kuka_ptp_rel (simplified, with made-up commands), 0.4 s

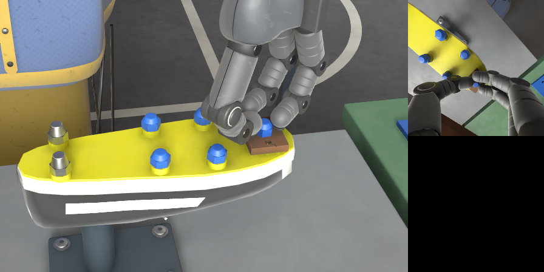R joints 136 -12 -109 98 -53 40 74, 544 330 177, 0 0 -100, -66 75 0, 2, tips 0 -16 159, 15 2 156, -15 15 161. Torso joints 548. Camera 1050 174 568, -77 16 -61, 17 99 4

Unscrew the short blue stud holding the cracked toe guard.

PTP_REL {A1 4.96, A2 -1.28, A3 -5.58, A4 1.02, A5 10.27, A6 2.57, A7 -38.16}
GRIP(0.0)
SET_thumb({thumb_x 0.0, thumb_y 2.3, thumb_z -1.7})
SET_index({index_x 0.0, index_y -2.8, index_z -1.1})
SET_middle({middle_x 0.0, middle_y -2.0, middle_z -1.7})
